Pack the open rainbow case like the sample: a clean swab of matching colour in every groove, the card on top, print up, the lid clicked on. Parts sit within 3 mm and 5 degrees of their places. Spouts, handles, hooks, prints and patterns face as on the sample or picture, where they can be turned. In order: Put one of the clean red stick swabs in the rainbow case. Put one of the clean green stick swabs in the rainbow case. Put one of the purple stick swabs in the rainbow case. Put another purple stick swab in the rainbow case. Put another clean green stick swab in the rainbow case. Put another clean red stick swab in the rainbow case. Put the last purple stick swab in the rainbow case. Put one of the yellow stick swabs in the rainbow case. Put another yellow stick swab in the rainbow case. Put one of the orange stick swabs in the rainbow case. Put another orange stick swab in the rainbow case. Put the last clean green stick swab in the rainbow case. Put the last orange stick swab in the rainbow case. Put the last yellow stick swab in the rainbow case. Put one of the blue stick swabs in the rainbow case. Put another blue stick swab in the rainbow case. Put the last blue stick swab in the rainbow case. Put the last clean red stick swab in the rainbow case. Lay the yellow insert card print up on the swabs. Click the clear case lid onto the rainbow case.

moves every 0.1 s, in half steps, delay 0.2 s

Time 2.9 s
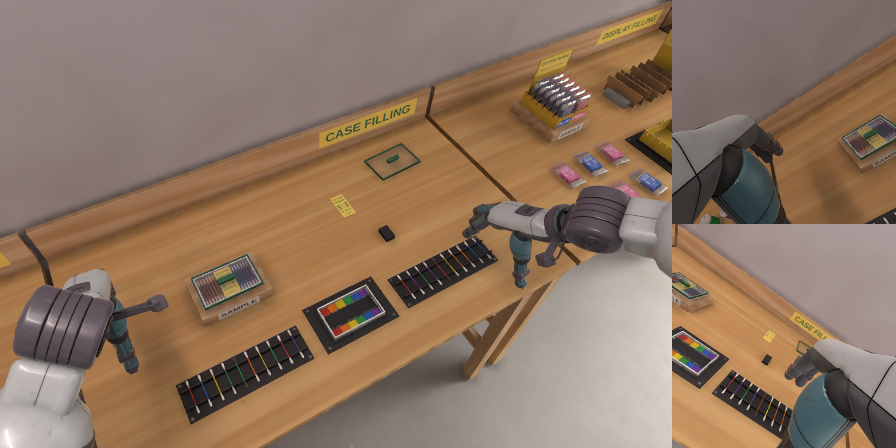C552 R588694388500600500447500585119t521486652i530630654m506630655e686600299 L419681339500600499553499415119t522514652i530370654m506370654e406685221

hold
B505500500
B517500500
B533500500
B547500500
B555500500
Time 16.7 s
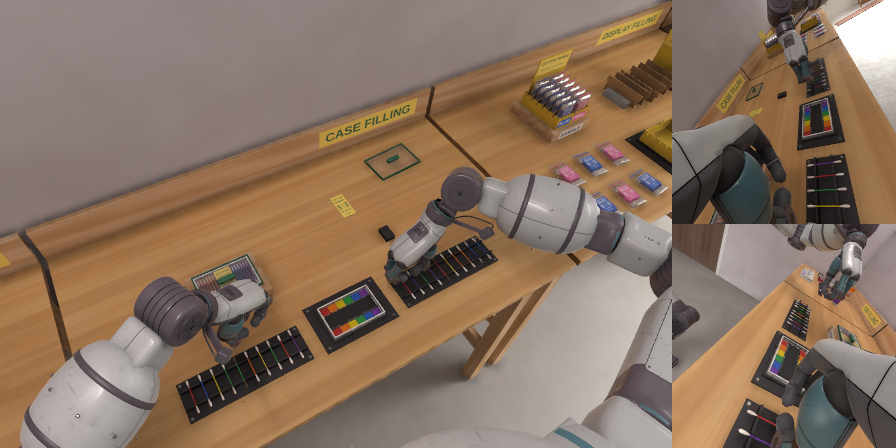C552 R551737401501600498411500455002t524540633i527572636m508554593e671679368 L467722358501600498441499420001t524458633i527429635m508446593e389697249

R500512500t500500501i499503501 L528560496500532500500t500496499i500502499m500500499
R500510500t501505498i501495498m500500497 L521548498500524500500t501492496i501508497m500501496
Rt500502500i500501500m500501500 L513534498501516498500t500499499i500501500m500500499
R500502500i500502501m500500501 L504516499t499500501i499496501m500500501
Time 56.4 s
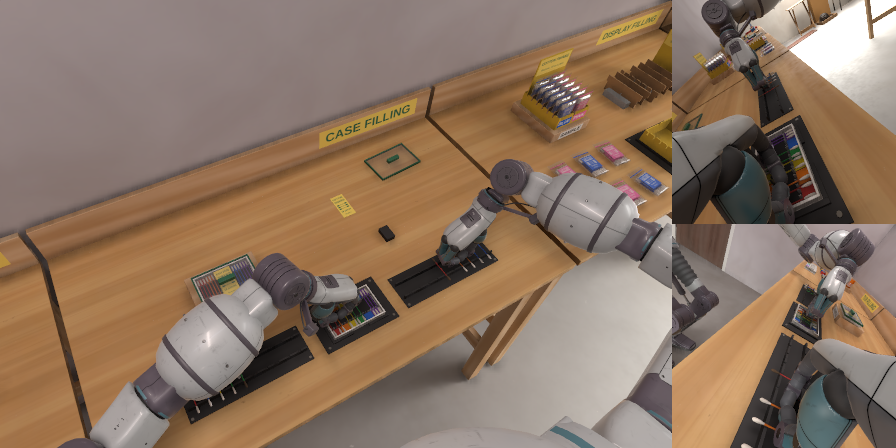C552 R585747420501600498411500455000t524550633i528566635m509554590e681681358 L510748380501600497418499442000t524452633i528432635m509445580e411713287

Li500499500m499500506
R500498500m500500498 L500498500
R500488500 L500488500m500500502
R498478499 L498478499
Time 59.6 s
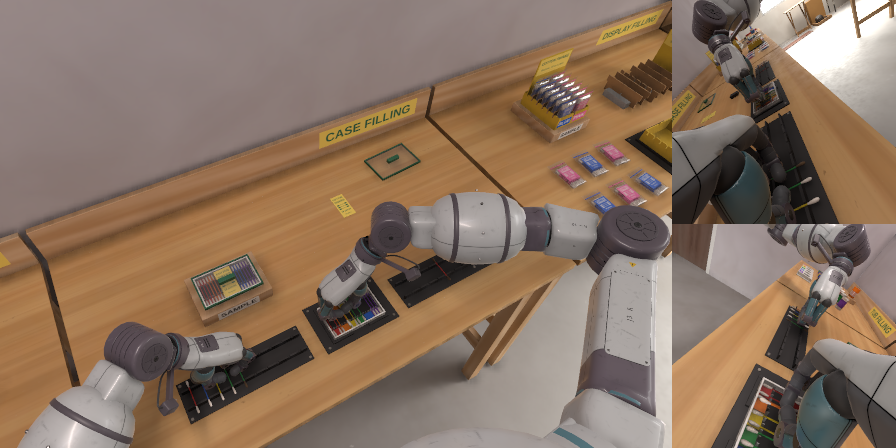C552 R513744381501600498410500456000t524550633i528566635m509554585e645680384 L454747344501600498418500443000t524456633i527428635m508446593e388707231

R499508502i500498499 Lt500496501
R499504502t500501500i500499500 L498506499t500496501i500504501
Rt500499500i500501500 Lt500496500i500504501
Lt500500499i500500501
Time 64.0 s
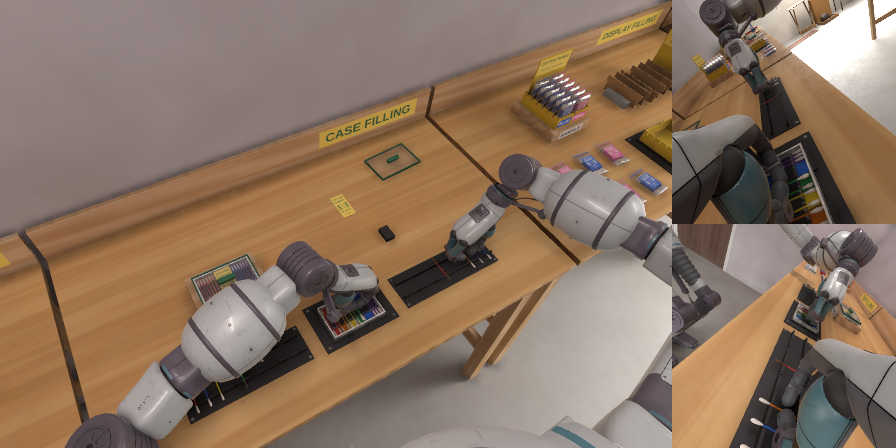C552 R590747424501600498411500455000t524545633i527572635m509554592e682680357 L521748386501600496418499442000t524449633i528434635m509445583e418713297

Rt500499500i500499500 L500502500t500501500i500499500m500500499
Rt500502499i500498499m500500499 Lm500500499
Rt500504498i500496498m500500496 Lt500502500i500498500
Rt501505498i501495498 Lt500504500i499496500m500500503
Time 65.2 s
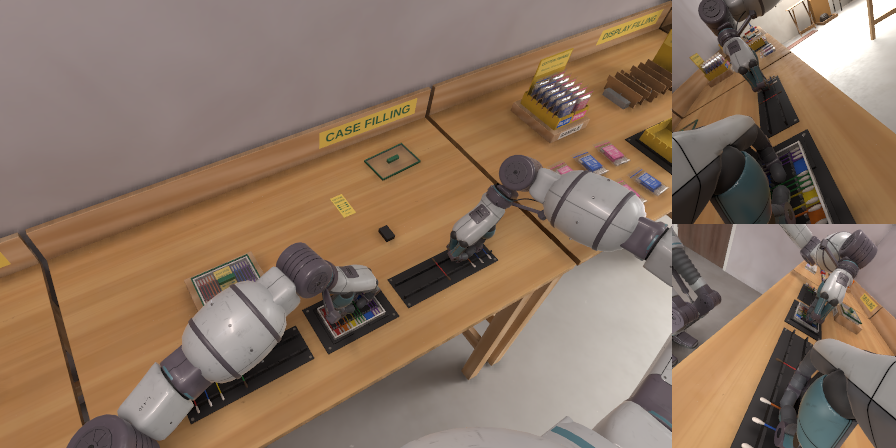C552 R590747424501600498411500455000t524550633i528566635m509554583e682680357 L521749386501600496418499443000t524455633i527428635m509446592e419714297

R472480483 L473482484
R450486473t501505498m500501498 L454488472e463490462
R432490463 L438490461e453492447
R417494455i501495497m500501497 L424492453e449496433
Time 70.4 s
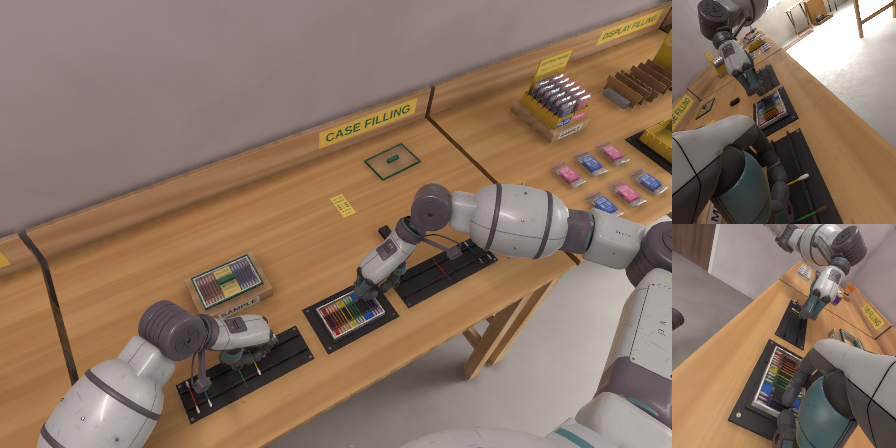C552 R536741394500600498410499457000t524544633i527573635m508554593e663679374 L469743353501600498418499443000t524450632i528435635m509446585e391709246

R597500553 L577500550e529502577
R597502553501498498500 L578500548e532500576
R595502553 L578500548e536502575
R596502551 L576504547e539508574
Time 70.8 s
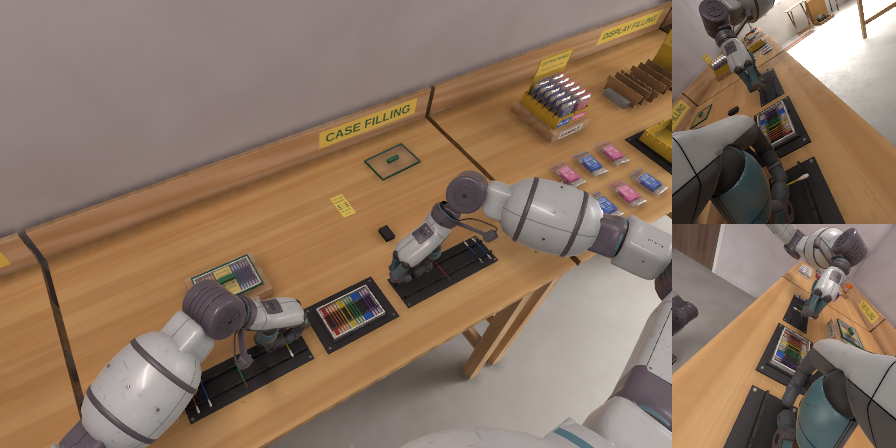C552 R556740405500600498410499457000t524544633i527573635m508554593e674679365 L485743364501600497418499443000t524450632i528435635m509446585e396710263

R597504551 L576502547e541506572
R596504551 L578502548e544504571
R590504549 L574502545e545502567
R583504545501498498500 L565504540e543504558
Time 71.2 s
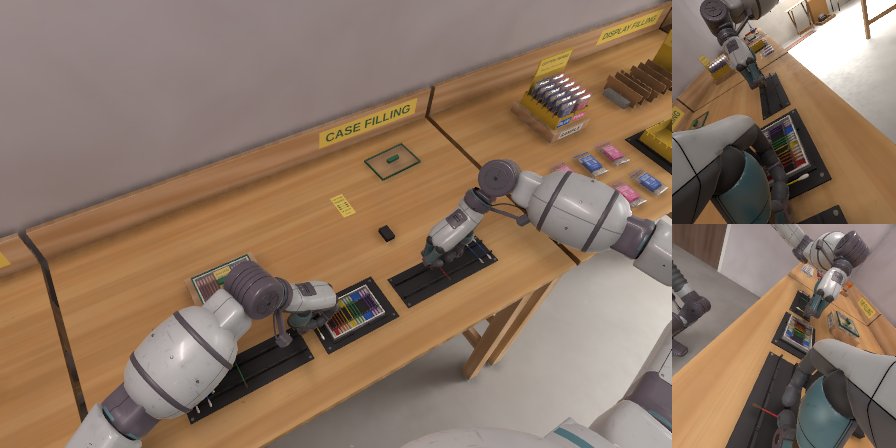C552 R577741416500600498410499456000t524544633i527573635m508554593e681679359 L501744374501600497418499443000t524450632i528435635m509446585e405711279

R563506533 L549504531e532504541
R539504522 L533504522
R518504511 L516504509
R505500504
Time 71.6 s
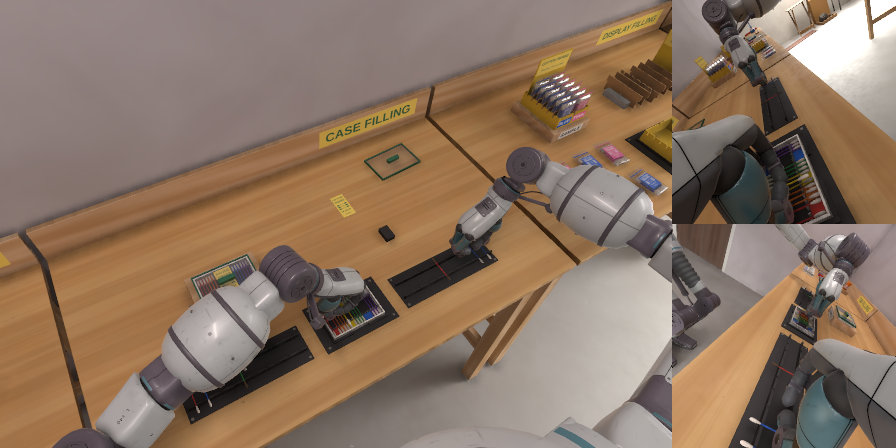C552 R594742425500600498411499455000t524544633i527572635m508554593e683679355 L514744382501600497418499443000t524450632i528435635m509446585e413711291

hold
hold
R499514502 L500508500
R499528504 L499514502500498500500
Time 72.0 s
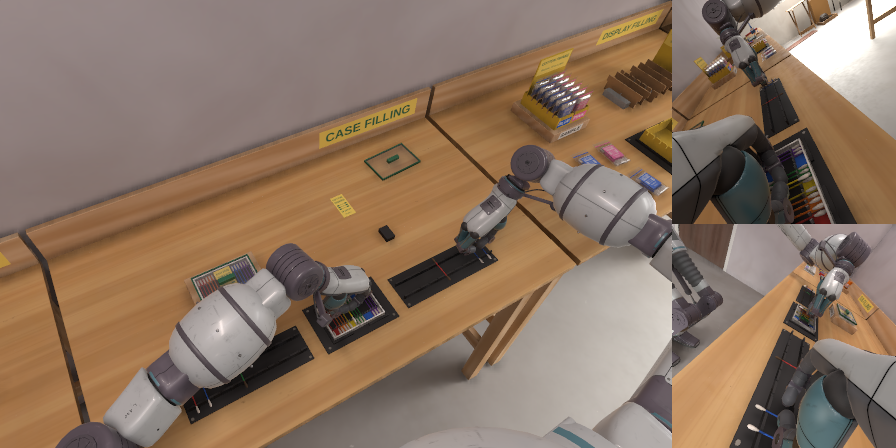C552 R596742426501600498411500455000t524544633i527572635m508554593e683679355 L516745383501600498418500443000t524450632i528435635m509446585e415711293

R499530504 L498518501
R499518502t500501500i500499500 L498516499501498502500
R501508498t500505500i500495500 L498514499
R501502498500500500500 L500508500t501498499i500501499
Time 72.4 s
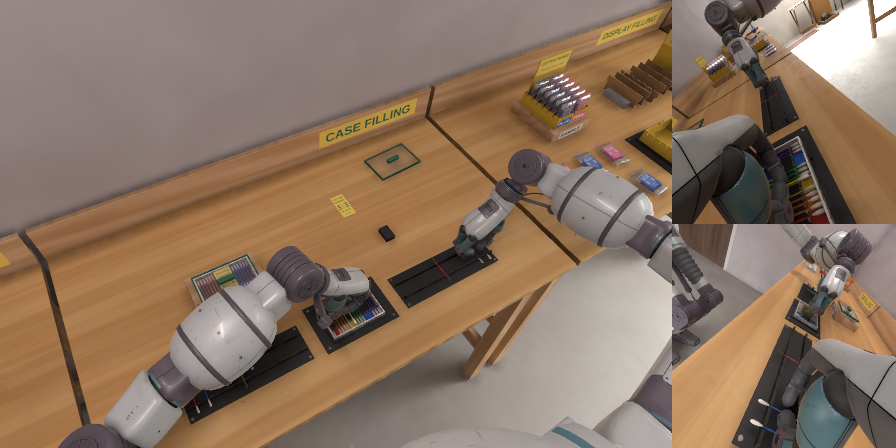C552 R596746427501600498411500455000t524544633i527572635m508554593e683680356 L516747383501600498418500442000t524450632i528435635m509446585e415713293

Rt500504500i500495500 Lt500499500i500501500
Rt500504500i500496500 Lt500501500i500499500
Rt500500499i500498499m500500499
Rt501502498i501497498m500500497 Lt500502500i500498500
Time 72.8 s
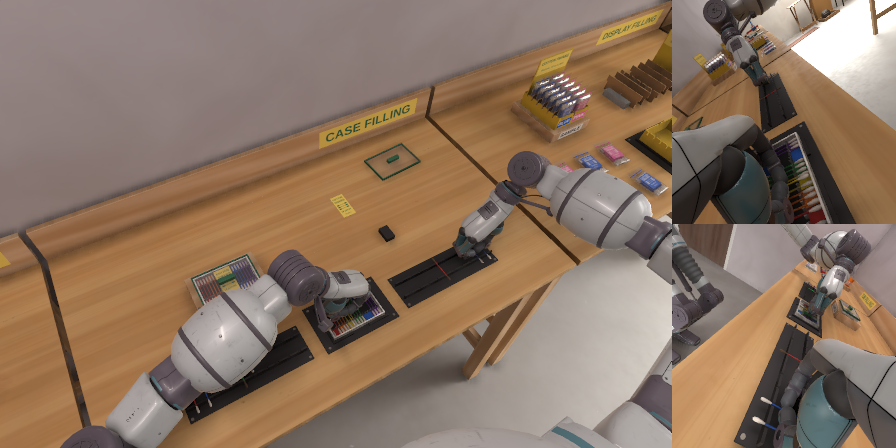C552 R596747427501600498411500455000t524549633i527568635m508554593e683680356 L516749383500600499419499442000t524450632i528435635m509446585e415714292

Rm500499496 Lt500504500i499495500m500500502
Rt501503499m500500496 Lt500505500i499494500m500501504
Ri500497499m500500496 Lt500503500m500500503
R500498500m500500496 L500498500t500501501m500500503
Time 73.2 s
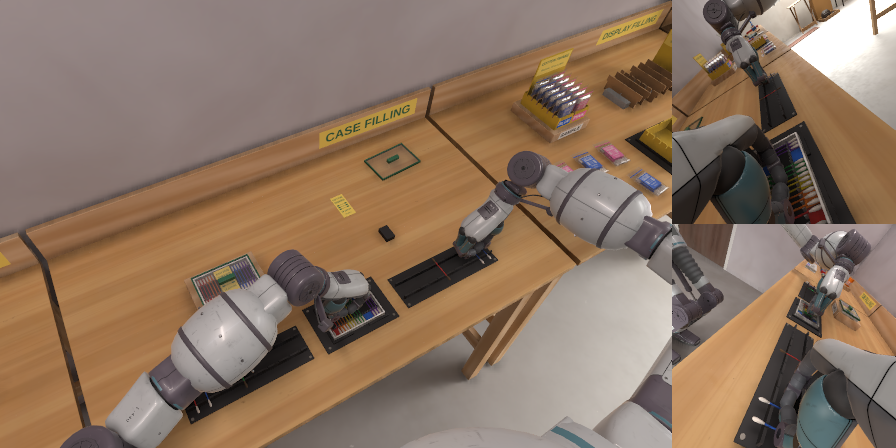C552 R596747427501600498411500455000t524550632i528566635m509554590e683680356 L516749383500600499419499442000t524453633i528432635m509446585e415714292

R500488500m500500496 L500488500m500500503
R498478499m500500497 L499478498m500500503
R487476494m500501497 L488476492m500500503
R475482486 L473482484m500499502
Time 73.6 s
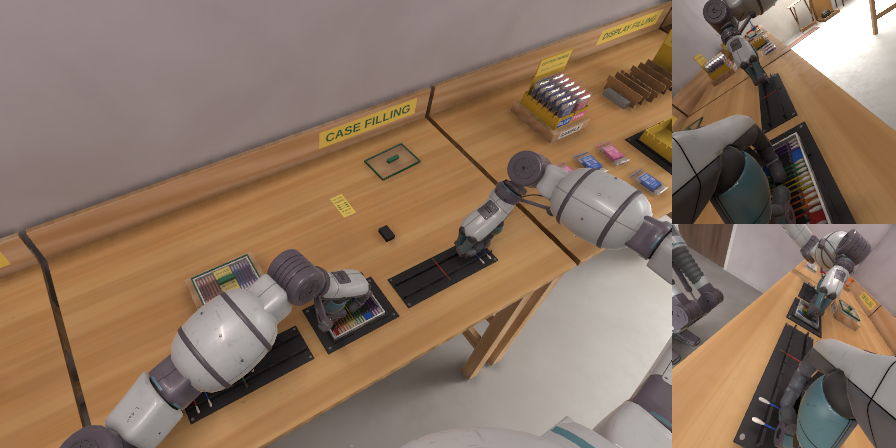C552 R596746427501600498411500455000t524550633i528565635m509554585e683680356 L516748383500600499419499442000t524455633i527428635m509446590e415713292

R455486476t501505498i501496498m500501498 L452488471
R439490467m500501497 L436490461e456492443
R426494460 L424492453499500498500e451490432
R423496457 L419494449e452492423
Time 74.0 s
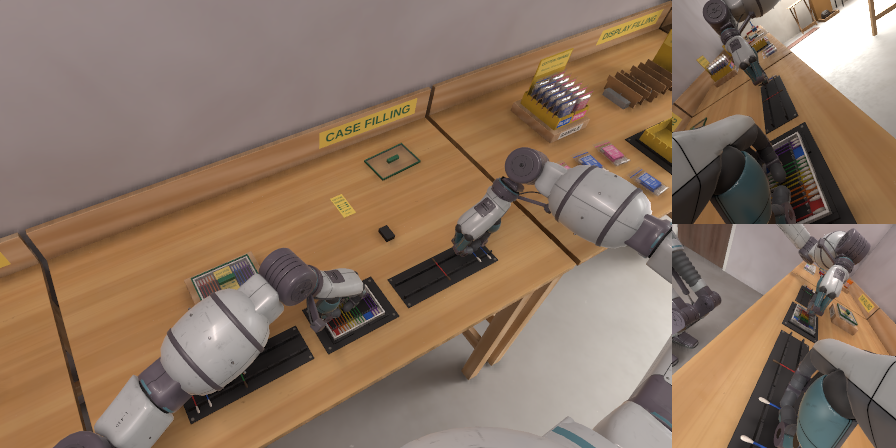C552 R591742424501600498411500455000t524550633i528565635m509555582e683680356 L511744380500600499419499442000t524455634i527428635m509446593e411712288

R421496456 L417498449e455496420
R421498456 L417500449e457496419
R421500458 L417500449e461494418
R419500457 L415500448e464492417
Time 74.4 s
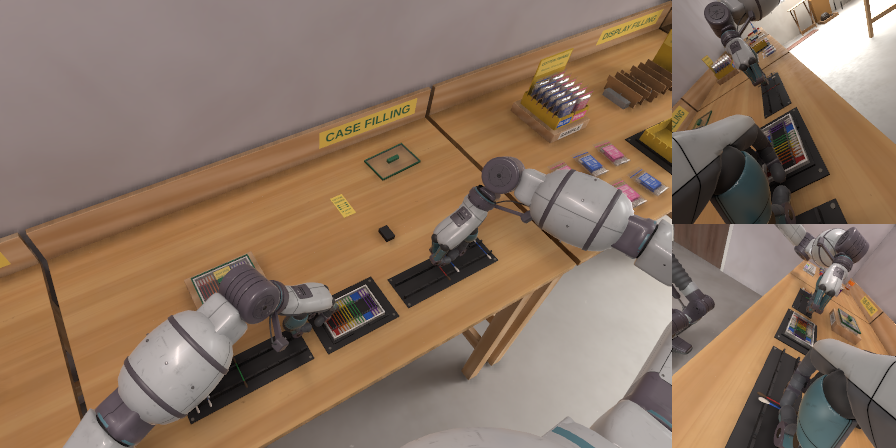C552 R575741416502600499411501455000t524550633i528565635m509556579e679680360 L495743370501600499419500442000t524455634i527428635m509446593e401710272

R419498456 L415500448e470492418
R421500456 L415502448498502499500e472492417
R421500458 L417500449e476488418
R419504456e461496532 L417502449e479488417
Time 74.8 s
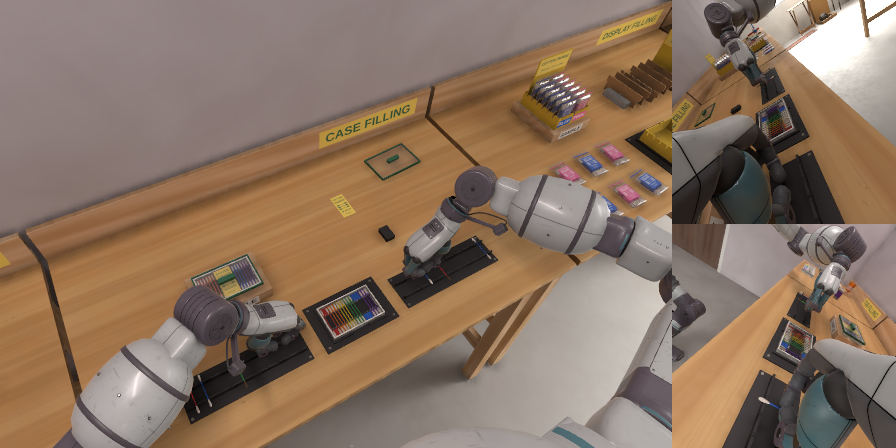C552 R559741407502600498411501455000t524550633i528565635m509556579e674680365 L477743359501600499419500442000t524455634i527428635m509446593e393709255

R421502456e459494532 L417502449e482486418
R421502458e457496533 L417504449e486486421
R424504459e456500531 L422504452e488486426
R432504463e461500528 L429504456
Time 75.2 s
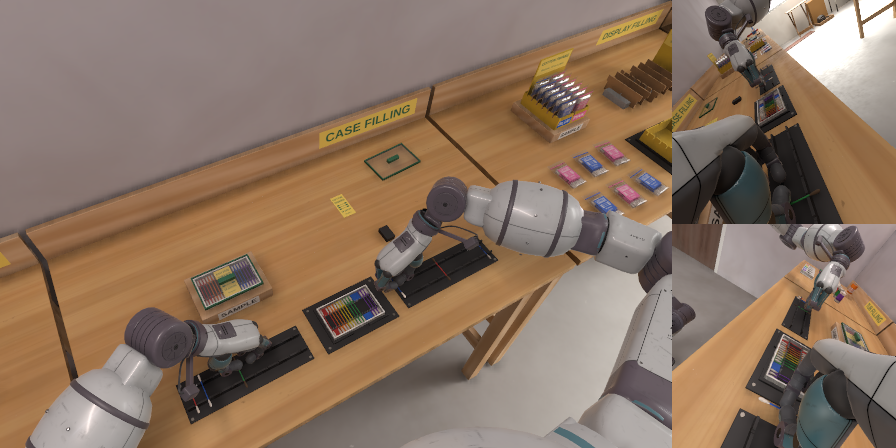C552 R542741398502600498411501455000t524550633i528565635m509556579e666679372 L460743348501600499418500443000t524455634i527428635m509446593e388707237

R450504473 L445504467
R466504482 L463506477
R484502491 L482502491499502502500
hold
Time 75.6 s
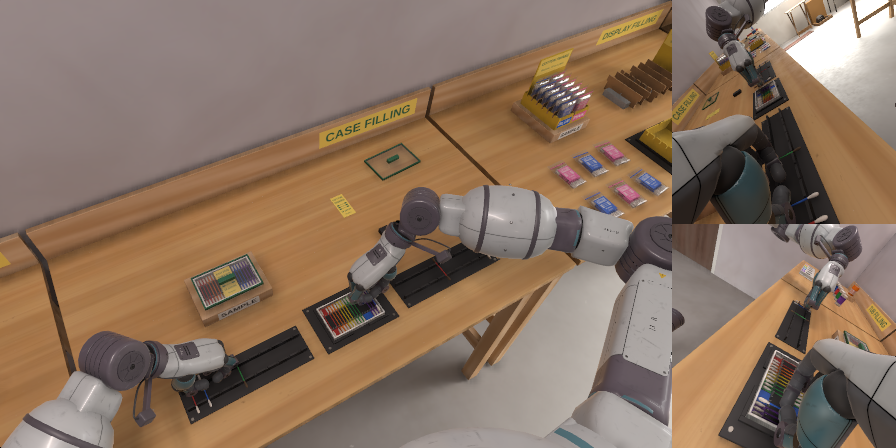C552 R528742390502600498411501455000t524550633i528565635m509556579e657679378 L445744339502600499418500443000t524455634i527428635m509446593e387704222

L502500501
hold
R500500500
hold
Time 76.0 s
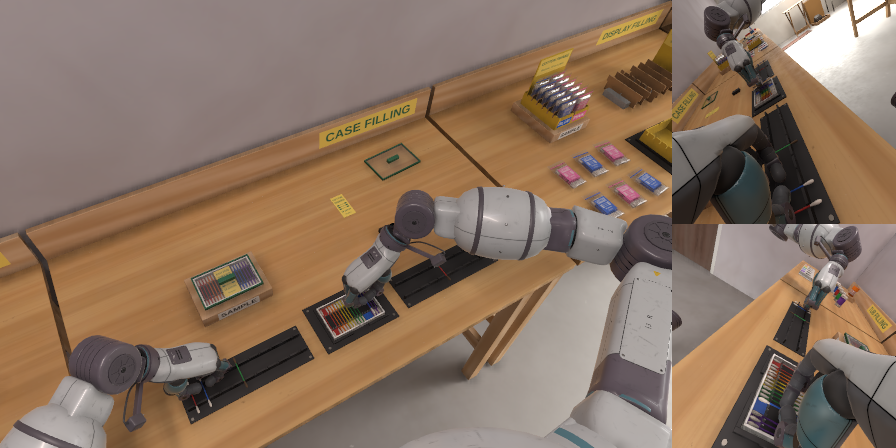C552 R526743389501600498411500455000t524550633i528565635m509556579e655679379 L443744338501600498418500443000t524455634i527428635m509446593e387704221

R500504500 L500508500
R499510502500502500500 L499520502
R499516504 L498526501
R498516506498502499500 L498522501
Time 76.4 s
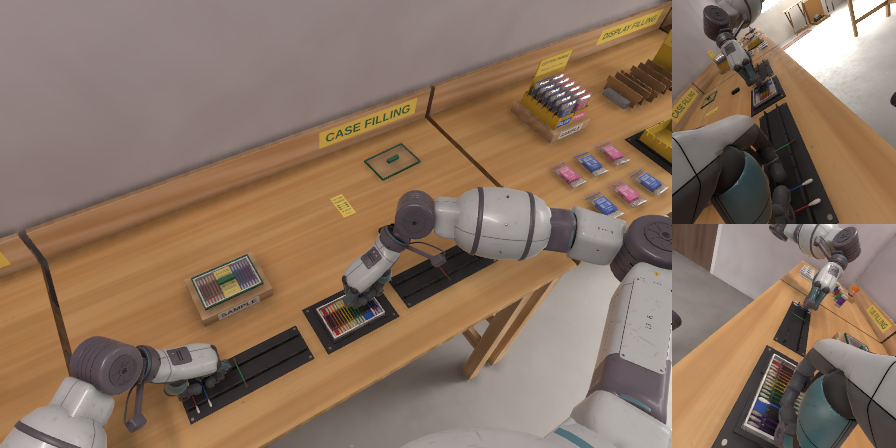C552 R526743389501600498411500455000t524550633i528565635m509556579e655679379 L443745338501600498418500443000t524455634i527428635m509446593e387704221

R499514504498502499500 L498514499t500496500i500503501
R500510500 Lt500495500i500504501
Rt500503499i500498499 Lt500496500i500505500
R498502499t501500500i500499500 Lt501497500i501505499
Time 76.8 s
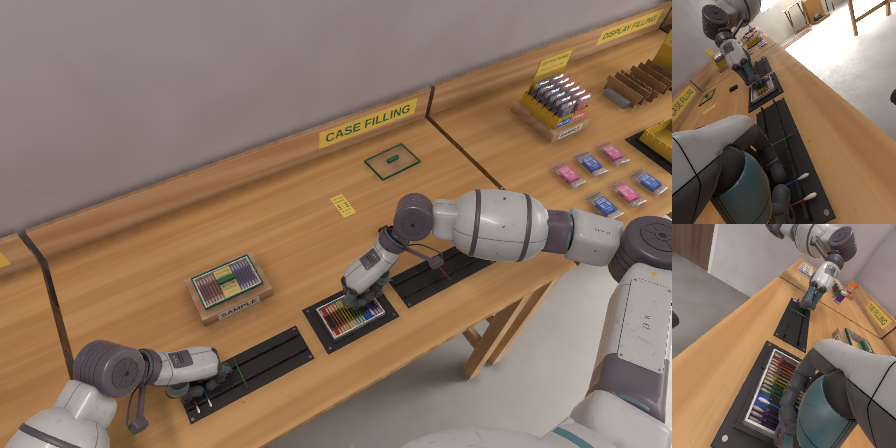C552 R526746390501600497410500457000t524550633i528565635m509556579e655681379 L443749338501600498418500443000t524453633i527429636m509446593e387706220

Rt500499500i500501500 Lt501499499i501503498
Lt501498499i501503498m500500497
Rt500498500i500502500 Lm500501496
Rt500496500i499505500m500499504 Lm500500496
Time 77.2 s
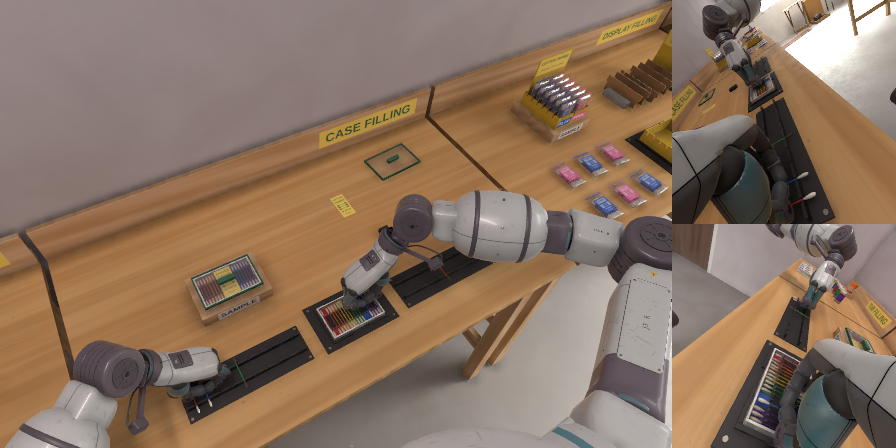C552 R526747389501600497410500457000t524550633i528566635m509556579e655681379 L443749338501600498418500443000t524450633i528433635m509446593e387706220

Rt500495500i499505500m500500507 Lm500500496
Rt500497500i499504500m500500507 Lm500500496
Rm500500507 Lm500500497
Rm500500503
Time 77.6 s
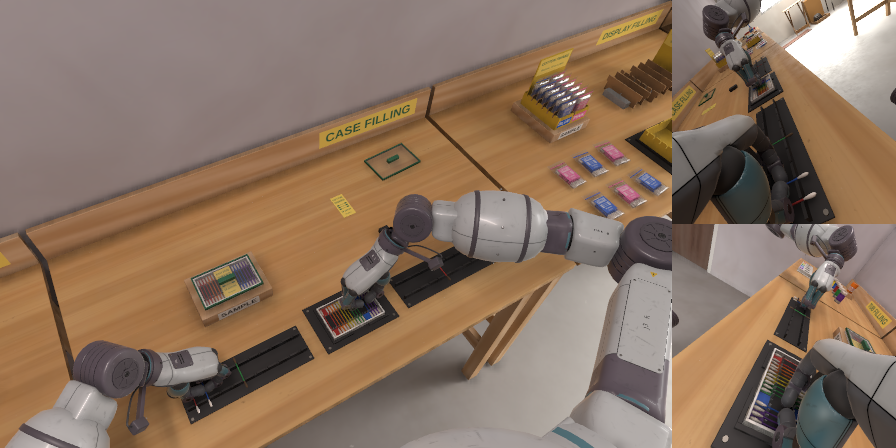C552 R526746389501600497410500457000t524545633i527571635m509555585e655681379 L443749338501600498418500443000t524450633i528433635m509446587e387706220

R500494500m500500503 L500496500
R500482500m500500502 L500484500
R507476504m500500502 L507478504t500498499
R518480509m500500502 L521478512m500500499
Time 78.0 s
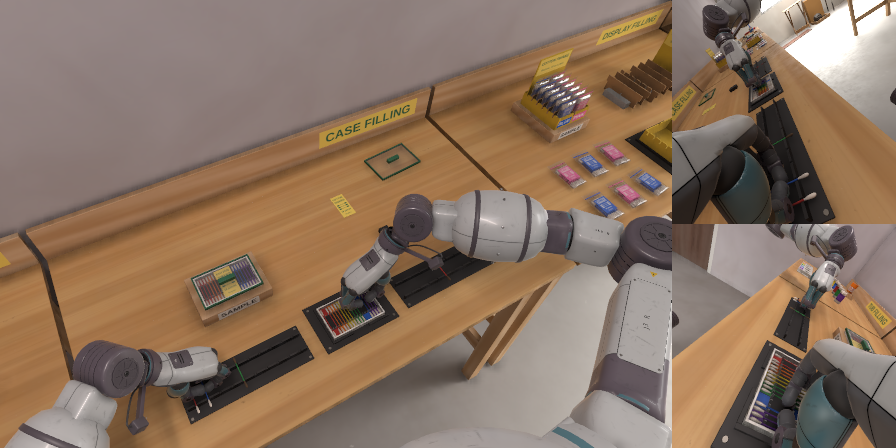C552 R526746389501600497410500457000t524545633i527572635m509555590e655681379 L443748338501600498418500443000t524450632i528434635m509446585e387706220

R538486521 L541484524e501498538
R558490531m500499502 L560488536e504502557
R574492540 L578492548t501497498i500502499m500500499e508508573
R583496543 L589496553i500503499m500499498e513514585
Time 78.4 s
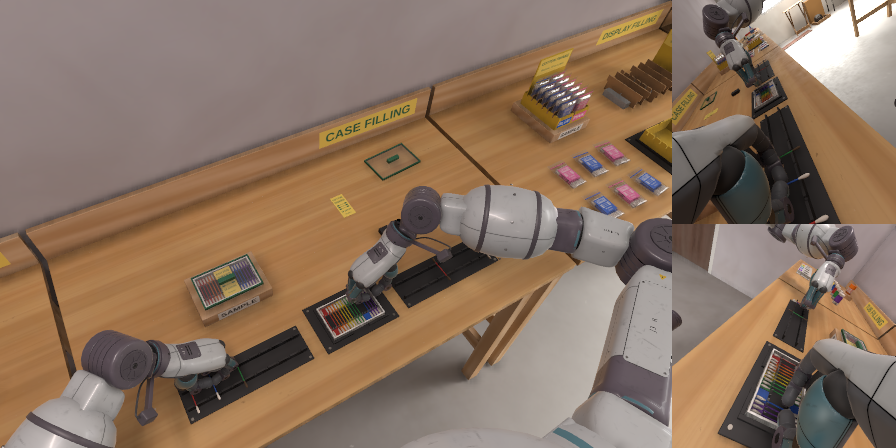C552 R531742392501600498410500457000t524545633i527572635m509555592e658680377 L448744341501600498418500443000t524449632i528434635m509446584e387705225

R587498546 L594496557t500496498m500499497e517514590
R587500546 L594498557t501496498m500499497e523514594
R587498546 L592498556t501495498i501503499m500500497e527512593
R587498546 L592498556m500500498e529510592
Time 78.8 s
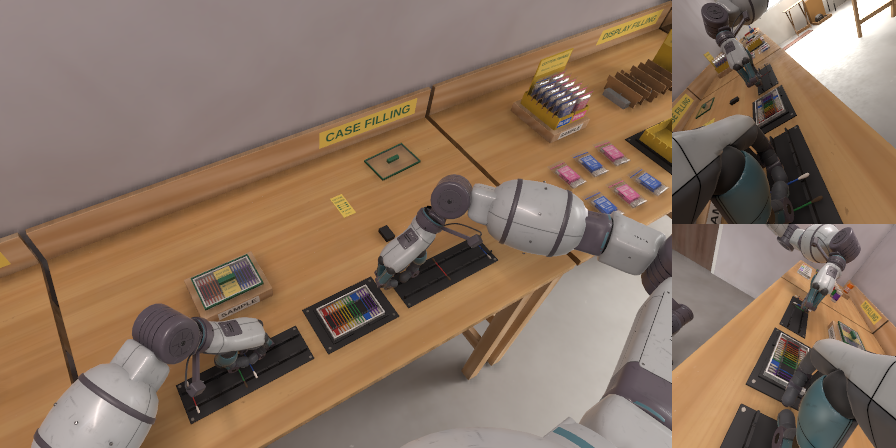C552 R548741401501600497410500457000t524545633i527572635m509554593e668680370 L467744352501600498418499443000t524450632i528434635m509445581e389707242

R587498546501498498500 L592500556e534510591
R587500546 L592500556e538508590
R585500546 L592500556i500504498e543506590
R587502546 L592502556e547506589
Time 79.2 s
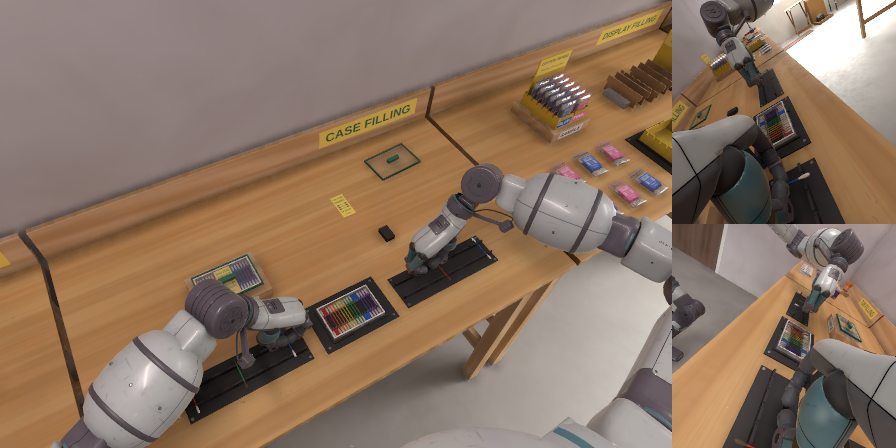C552 R566740411501600497410500456000t524545633i527572635m509554593e676680363 L486743364501600498418499443000t524449633i528434635m509445579e396710262

R587502546 L592502556e550506585
R587504546502500501500 L594502557e554504585
R583504543 L591504554e556504579
R580504540 L583502551e556502573
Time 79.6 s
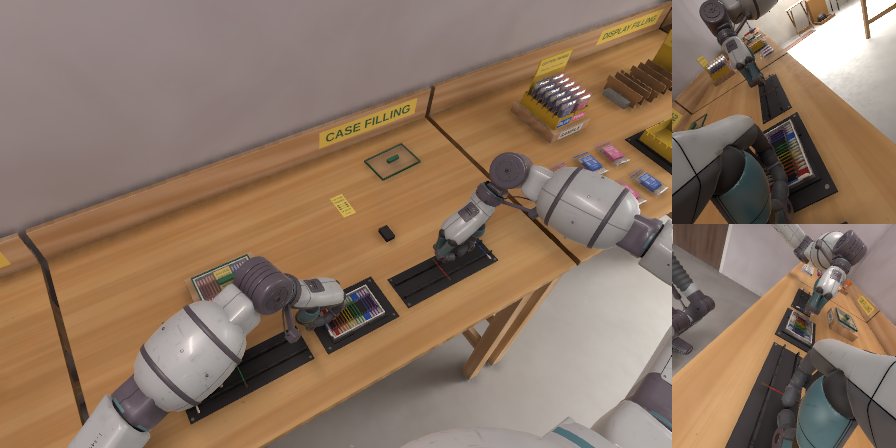C552 R584741421501600498410500456000t524545633i527572635m509554593e681679358 L505744376500600498418499443000t524449633i528434635m509445579e406711281

R565504534501498498500 L569504543e548502558
R545504526 L549504531e534502539
R525504514 L528504517
R511502505 L510500507
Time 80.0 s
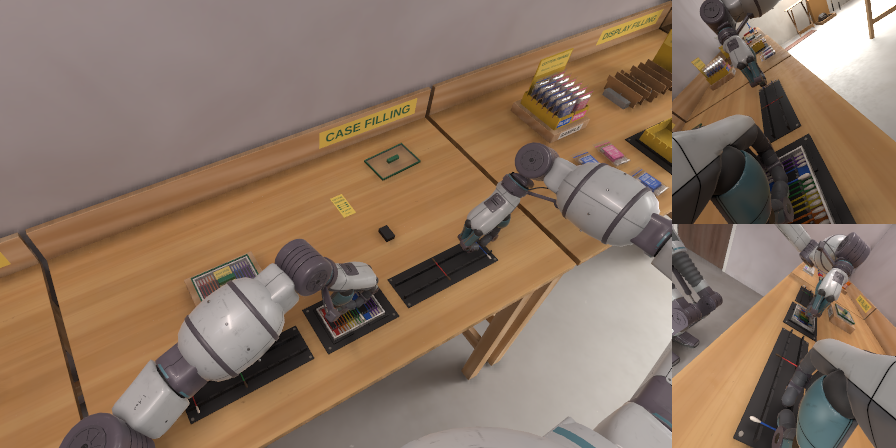C552 R599742428500600498411499455000t524545633i527572635m509554593e684680355 L521745386500600498418499443000t524449633i528434635m509444579e417711296

R502500501 L502500501
hold
hold
R499514502 L499508502495502496500
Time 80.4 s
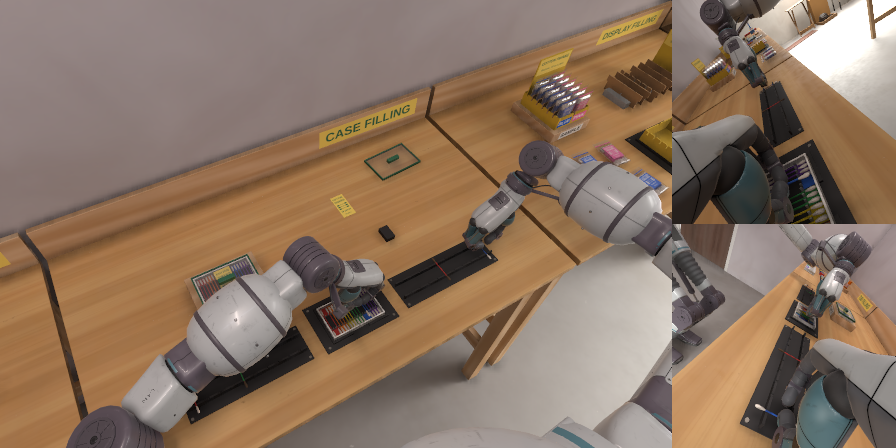C552 R602742430501600498411500455000t524545633i527572635m509554593e684680355 L524745387500600498418499443000t524449633i528434635m509445579e420711299

R499528502 L498516501490504493500
R499530502 L497520503488504492500
R499518502t500501500i500498500 L497518503487504494500
R500508500t500505500i501495500 L499512502
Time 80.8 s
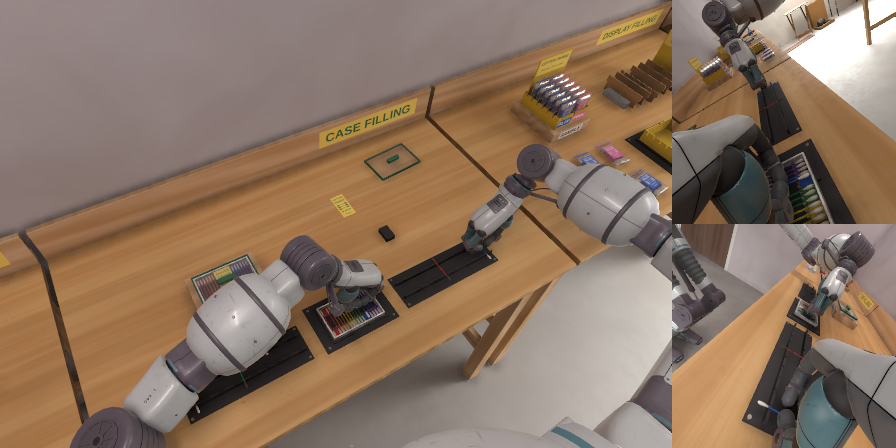C552 R602746430501600498411500455000t524545633i527572635m509554593e683680356 L524747387504600494417499445000t524449633i528434635m509445579e421712299

L500508500i501503499
Rt500504500i501495500 L500504500t500499499i500501499
Rt500499500i500499500 Lt500501500i500499500
Rt500501499i500498499m500500498
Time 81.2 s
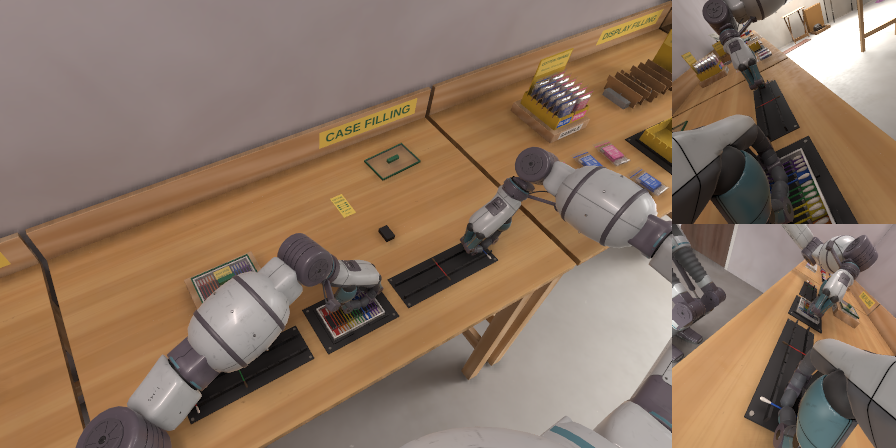C552 R602747430501600498411500455000t524549633i528568636m509554593e683680356 L524749387505599489416499446000t524449633i528434635m509445579e422714300

Rt500502498i500498498m500500496 Lt500501500i500498500
Rt501504498i501496498 Lt500504500i499497500m500501504
Ri500498499m500500496 Lt500505500i499495500m500501508
Rm500500496 Lm500502509
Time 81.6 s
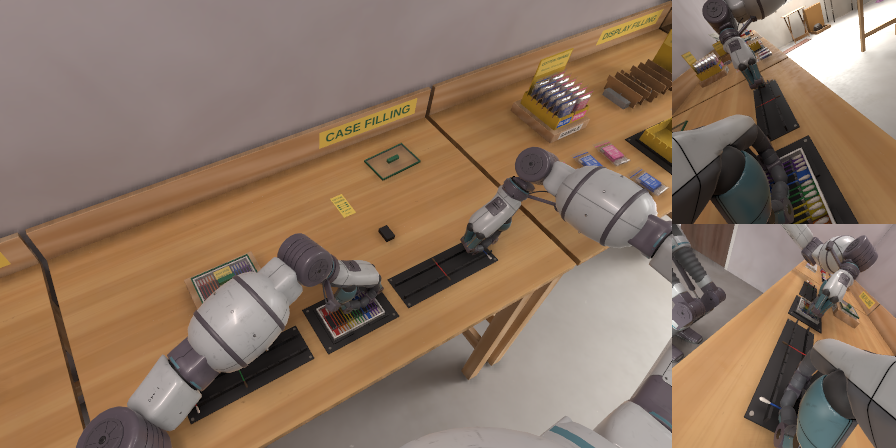C552 R601747430501600498411500455000t524550632i528566635m509554590e683680356 L524749388505599489416499446000t524450633i528432635m509445579e422715300

Rt500502499m500500496 Lt500503500m500500508
Rm500500497 Lm500500506
R500498500 Lm500500503
R500488500 L500490500m500499502
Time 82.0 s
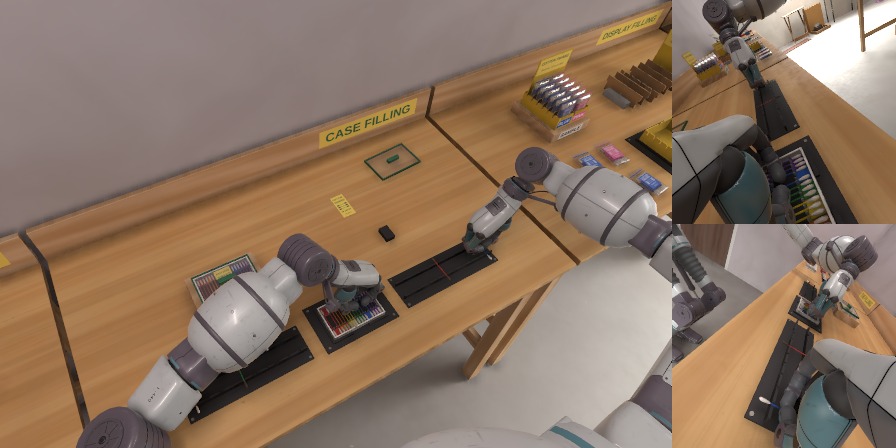C552 R601747430501600498411500455000t524550632i528565635m509554586e683680356 L524749388505599489416499446000t524455633i527428635m509446590e422715300

R498478499 L497478497
R489476495t501503499i501497499m500501498 L488474492
R475482486 L473480484
R455488476t501504498i501496498m500501497 L452486471e461490462
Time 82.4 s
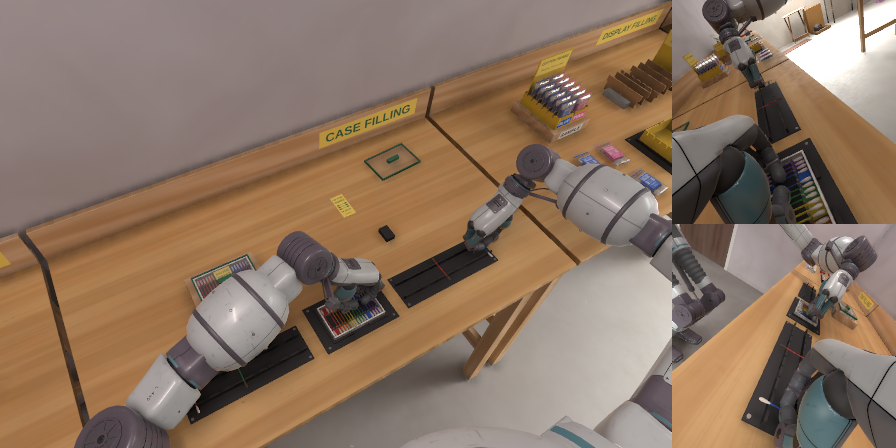C552 R601744430501600499411500455000t524550632i528565635m509554584e683680356 L523746387505599489416498446000t524456633i527428635m509445593e422714300

R439490468t500505498m500500497 L433490460502500501500e448492443
R428492460m500500497 L419492449e442496429
R423494457 L414496446502500501500e443500423
R423496457t500502499i500498499m500500501 L412498445501498502500e444496419
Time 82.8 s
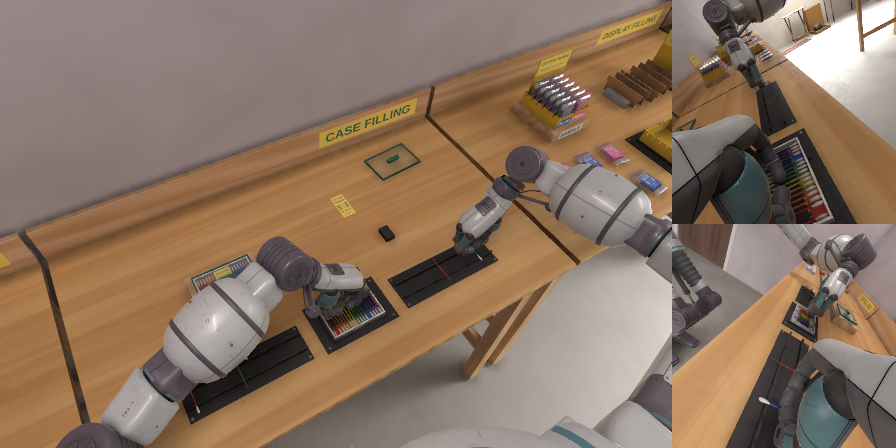C552 R591742425501600498411500455000t524550633i528565635m509555581e683680356 L512744381505599490416499446000t524456633i527428635m509445593e415712293

R423498459 L412500445501498502500e447496416
R421498458i500497499m500500503 L414498446e452496415
R421500458 L414498446502500501500e456494414
R423500457 L412500445e459492411
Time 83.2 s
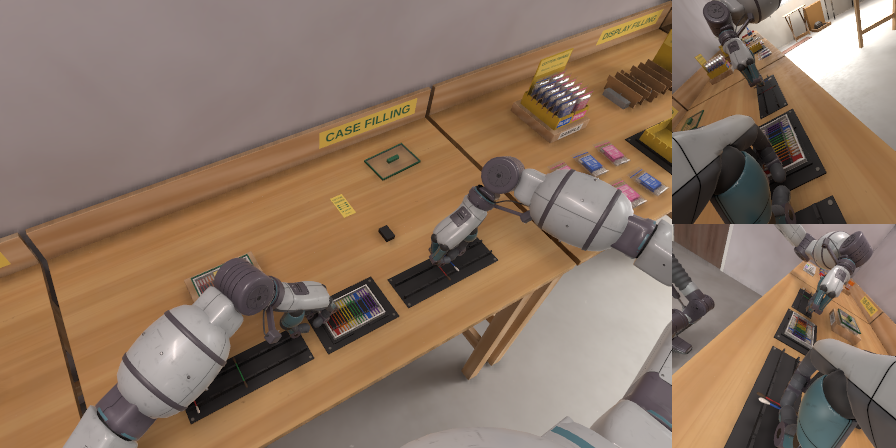C552 R575741416501600499411501455000t524550633i528565635m509555581e680680359 L494743369504600493417499445000t524456633i527428635m509445593e403711276

R421500456 L411500447501498502500
R421500456e469494528 L412500445501498502500
R421502458t501503499m500499501e466494530 L414502446501500502500
R422500459e464496529 L412502445501500502500
